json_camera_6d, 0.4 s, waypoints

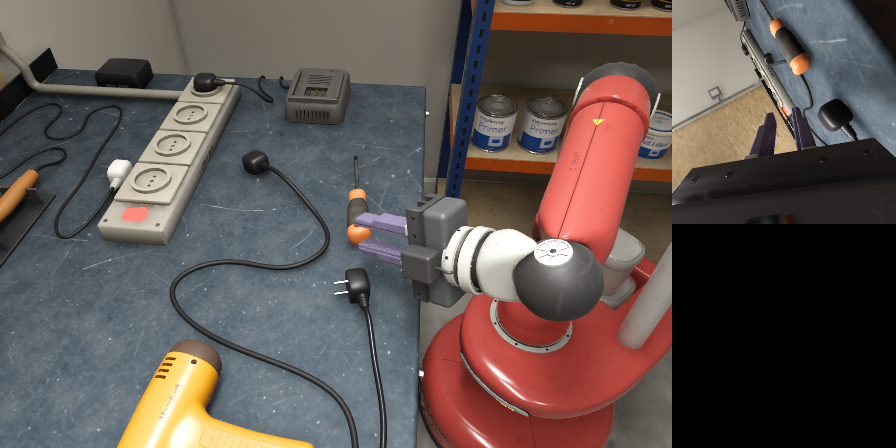R 40 12 636, -74 -18 65, 14 90 40, 23. Camera 1386, -2 -72 -70
{"arm": {"position": [0.040, 0.012, 0.636], "rotation": [0.659, -0.388, 0.644, 0.137, 0.904, 0.405], "gripper": 0.023}}

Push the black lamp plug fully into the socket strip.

{"arm": {"position": [0.082, 0.067, 0.605], "rotation": [0.486, -0.617, 0.619, 0.205, 0.769, 0.606], "gripper": 0.023}}
